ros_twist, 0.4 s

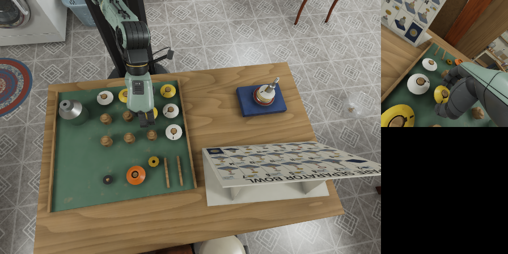R 504 113 34, 0 0 -100, 99 -14 0, 50, tips 20 21 148, 31 90 150, 8 91 150, -13 48 73. Base. Camera 821 172 707, -34 11 -94, 15 99 6

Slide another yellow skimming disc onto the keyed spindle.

twist: {linear: {x: 0.000, y: 0.001, z: 0.029}, angular: {x: 0.00, y: 0.00, z: 0.00}}
gripper: {position: 0.035}
thumb: {thumb_x: 0.000, thumb_y: 0.000, thumb_z: 0.000}
index: {index_x: 0.000, index_y: 0.000, index_z: 0.000}
middle: {middle_x: 0.000, middle_y: 0.000, middle_z: 0.000}
ring: {ring_x: 0.000, ring_y: 0.003, ring_z: -0.008}
cmd_vel: {linear: {x: 0.000, y: 0.000}, angular: {z: 0.000}}
